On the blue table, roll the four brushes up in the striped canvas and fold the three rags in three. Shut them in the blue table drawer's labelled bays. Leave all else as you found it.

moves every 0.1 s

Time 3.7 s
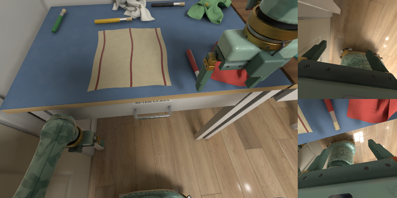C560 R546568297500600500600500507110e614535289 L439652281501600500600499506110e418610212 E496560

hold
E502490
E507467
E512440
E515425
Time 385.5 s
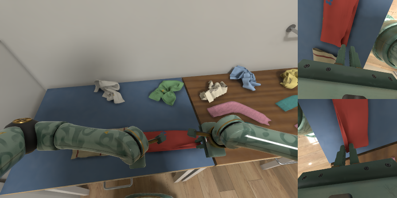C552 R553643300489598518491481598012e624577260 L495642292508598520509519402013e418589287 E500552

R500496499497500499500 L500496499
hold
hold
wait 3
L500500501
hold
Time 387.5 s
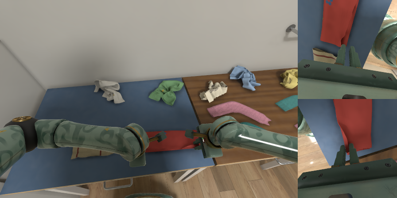C552 R553647300490598517491482598012e622580261 L495641292507598518509518402013e418588288 E500552

R500499499500500500528
hold
hold
R500500500
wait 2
R500491502498500499490 L499494503499500500518
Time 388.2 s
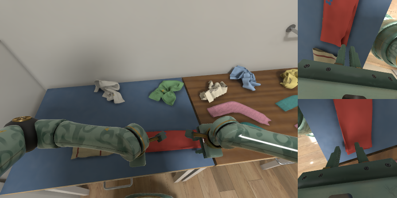C552 R553647300490598517491482598040e622579261 L495641292507598518509518402013e418588288 E500552

R500481505496500499500 L498488508
R500473511494500499500 L497483515
R500471516494500499500 L497480521
R499474526 L497483529501500500500
R499481535500500500500 L496487537502500499500
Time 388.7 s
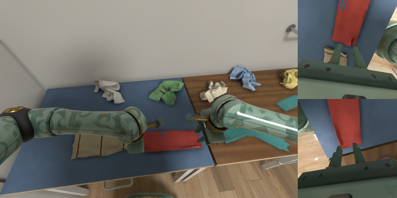C552 R553634308491599509491490599030e621574269 L493633302507598518509518402031e416582293 E500552

R498487541 L496492541502500498500
R498491543502500500500 L495494543502500498500
R498493544503500500500 L495495544503500498500
R498493545503500500500 L495495544503501498500
R498493545503500500500 L496496543503501498500
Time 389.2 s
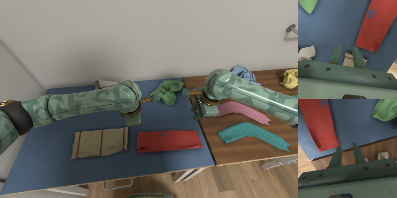C552 R552629331491599511491488599030e613573280 L491630325510597522509521403031e415578295 E500552

R498493544503500500500 L496495544503500498500
R498493544503500501500 L496495544503500498500
R498493543503500501500 L496495542503500498500
R499494535503500500500 L497497534502500498500
R499495525 L498497524502500498500
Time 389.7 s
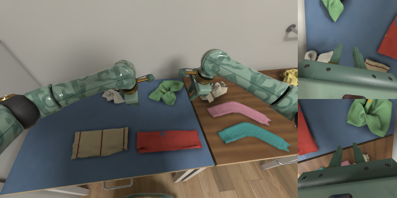C552 R551626353490598515491484598030e603572289 L489628347514596525509524403031e418575297 E500552

R500497513 L499498512
hold
hold
L500499499
hold
hold
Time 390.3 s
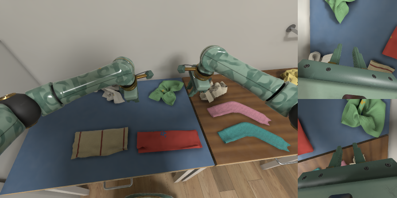C552 R551626356490598516491483598030e601572291 L489627351515595527509526404031e419575298 E500552

hold
L500499499
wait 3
R500499500
Re501502501 L500498499e500504500
Re503504502 Le499507502
R500499499e504506503 Le498508505
Re505508504 Le497508507
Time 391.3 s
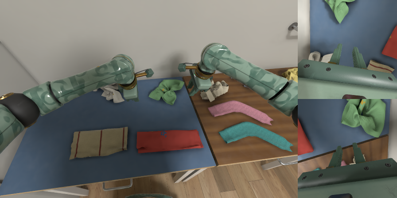C552 R551622355490598516491483598030e602570291 L489623349515595527509526404031e418574297 E500552

Re506509505 Le497509508
Re506510506 L500498500e496510509
Re506511507 Le497511509
Re506511507 Le497511510
Re506511507 L501500499500501500500e497510510
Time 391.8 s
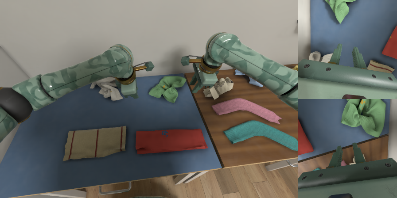C552 R551611351490598516491483598030e605565290 L489613345515595527509526404031e416569298 E500552

R500499499e505510507 Le497509509
Re504509506 Le498508508
R501500499e504507505 Le498507507
R500500500e503506505 L500500500e499506506
R500501500e501505503 L500500500e499504504
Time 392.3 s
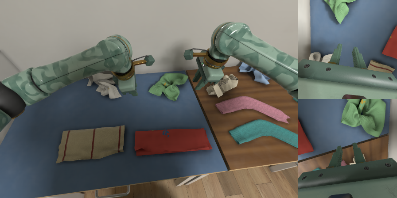C552 R551603348490598516491483598030e607561289 L489605342515595527509526404031e415565298 E500552

Re500502502 Le500502502
hold
hold
hold
L500501500
L504503503499502500500
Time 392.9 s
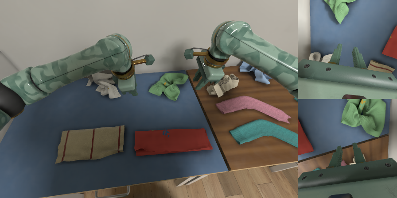C552 R551603347490598516491483598030e607561289 L489604341515595527509525404031e415565299 E500552

L508506507497505500500
L513509513496507500500
L517512517495509500500
L519513518495511500500
L520513518495511500500
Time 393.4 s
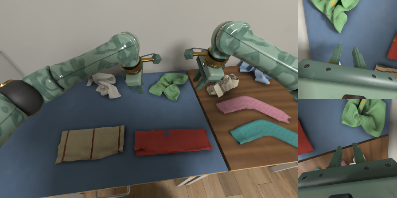C552 R551603347490598516491483598030e607561289 L496610349517597517495518402031e425566301 E500552

L519513518495510500500
L518513517495510500500
L515511514496509500500
L511507510497506500500
L506503505499503500500
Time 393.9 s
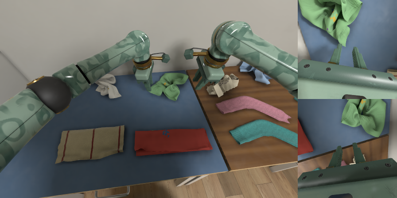C552 R551603347490598516491483598030e607561289 L505616357518598504479508403031e442565303 E500552

hold
hold
L499499500
hold
hold
L499501500499498497510
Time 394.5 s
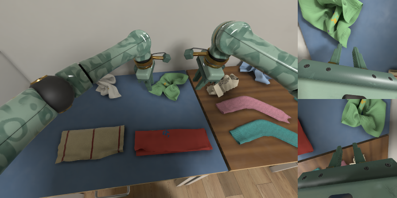C552 R551603347490598516491483598030e607561289 L505616357518598504478509403031e443565303 E500552

L499502501498497494500
L498503501497495491500
L498503501497493488500
L497504501496493487500
L497504502496493487500
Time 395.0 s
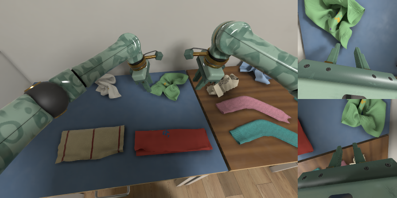C552 R551603347490598516491483598030e607561289 L504618358535594502489506401041e438569302 E500552

L498505502496493487500
L499506502496493487500
L500506502497494489500
L502508501498496491500
L504509501499499493500
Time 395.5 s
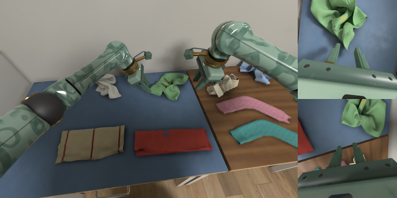C552 R551603347490598516491483598030e607561289 L504621359553585501500501400041e434576298 E500552

L506511500500500495500
L506509500500500497500
L505507500500500498500
hold
L500501500
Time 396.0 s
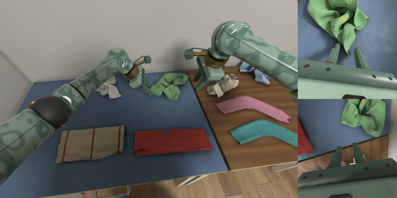C552 R551603347490598516491483598030e607561289 L507626360559581500500500400041e437578297 E500552

hold
hold
L500499499500500500496
hold
L500500499500500500496
hold
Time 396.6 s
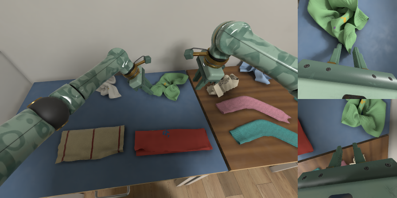C552 R551603347490598516491483598030e607561289 L506626360559581500500500400032e436578297 E500552

L500499500501500500496
L500499500
L500500499500500500496
L500500499
L500499500500500500496
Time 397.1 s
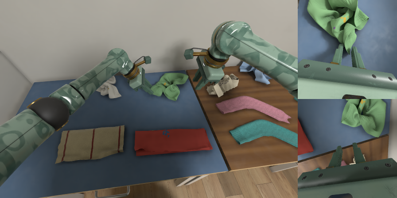C552 R551603347490598516491483598030e607561289 L507626360559581500500500400024e436578297 E500552

hold
L500499500500500500496
hold
L500499499500500500496
hold
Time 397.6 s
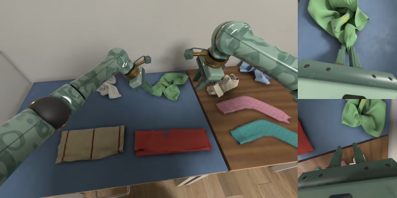C552 R551603347490598516491483598030e607561289 L507626360559581500500500400012e436578297 E500552

L500500499500500500497
hold
L500500500500500500497
hold
L500499499500500500497
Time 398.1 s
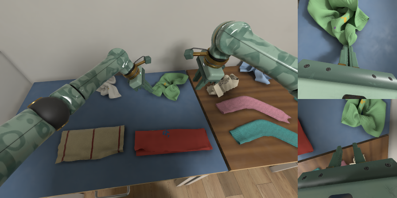C552 R551603347490598516491483598030e607561289 L507626360559581500500500400002e437578297 E500552

hold
hold
L500499500500500500506
hold
hold
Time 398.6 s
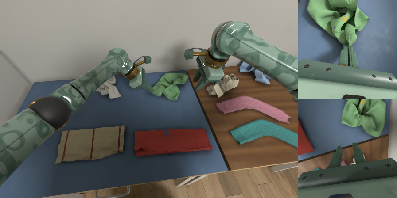C552 R551603347490598516491483598030e607561289 L507626360559581500500500400002e437578297 E500552

hold
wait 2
R502498496500499503530 L500493499501500501500
R505496493499499506500 L501485498502500503500
R508494489497498510500 L503477498504500506500
R509493487497498514500 L504472498505499508500
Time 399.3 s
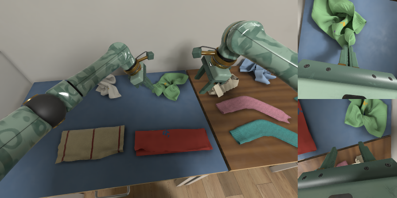C552 R554601344479597513491484598060e611561286 L507619359554584504501504400002e435576298 E500552

R509493488497498515500 L504470497505499508500
R507493490497498514500 L504469497504499507500
R505494492496498513500 L503468497504498507500
R505495493496498512500 L504466496504498507500
R506495494497499512500 L505463496504497507500
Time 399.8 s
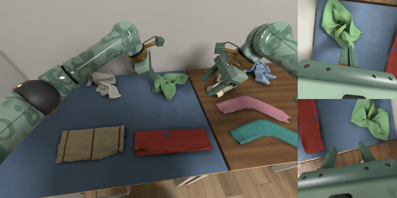C552 R557598339455589507491488599060e619563277 L510602358542590513503513401002e433567302 E500552

R504495494497499512500 L505461495504497507500
R504495495497498512500 L504463495504497506500
R502495496497498512500 L504465495504497506500
R502496496497499512500 L503466495504496506500
R502496496497499512500 L502466495505497507500
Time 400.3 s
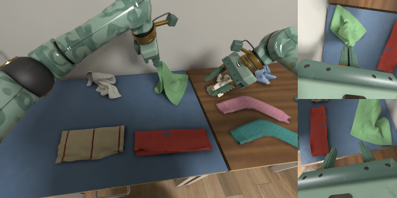C552 R559596337437577501491491599060e622565272 L511582356530593523508522403002e435554306 E500552

R501496497497499511500 L500466494504497506500
R500497497497499511500 L499467493503498505500
R500497498497499511500 L497467492503498504500
R500497498497500510500 L496467491503499503500
R499497498498500510500 L495466490502500502500
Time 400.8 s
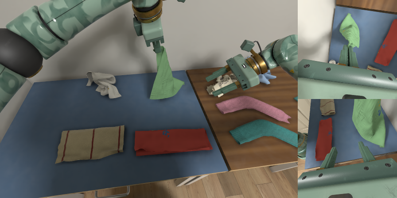C552 R559595336423563497492495599060e622568270 L510565352521593530509529405002e436540308 E500552

R498498498498499510500 L494466490502500501500
R498498498498499510500 L493467490502499501500
R498498499498500510500 L492468489502499502500
R498498499498500510500 L492467489502500502500
R498497498498500510500 L492467489502500502500
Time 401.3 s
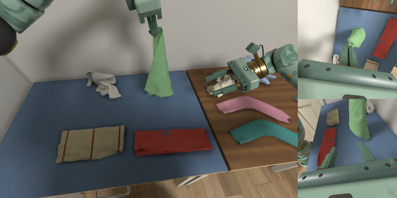C552 R558594336412547494491497600060e621571269 L506547346519592534509533406002e433527306 E500552

R499498498497500510500 L492467489502500502500
R499498499497499510500 L493468489502499502500
R498498499498499510500 L493468489502499502500
R498497499498500510500 L492468490502500502500
R499497498498500508500e494511499 L494473491502500501500
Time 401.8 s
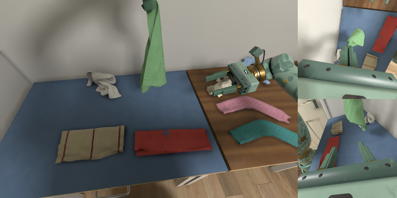C552 R557593335405530492491500600060e619575269 L502530341515591537509536407002e431513302 E500552

R500498499499500506500 L496481493502500501500
L498491497
L499497499
hold
hold
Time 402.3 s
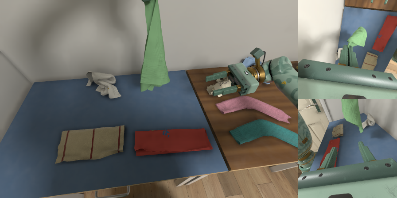C552 R558593335404527492491500600060e618578268 L501527340514591538508538408002e430509301 E500552

hold
hold
hold
hold
hold
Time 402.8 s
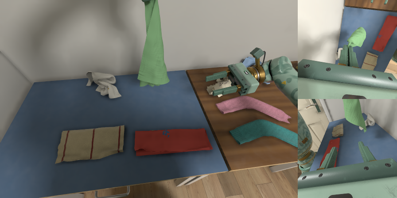C552 R558593335404527492491500600060e618578268 L501527340514591538509538408002e430509301 E500552

hold
hold
hold
hold
hold
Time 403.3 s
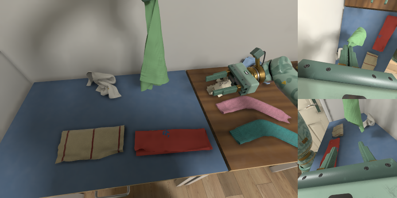C552 R558593335404527492491500600060e618578268 L501527340514591538509538408002e430509301 E500552

hold
hold
hold
hold
hold
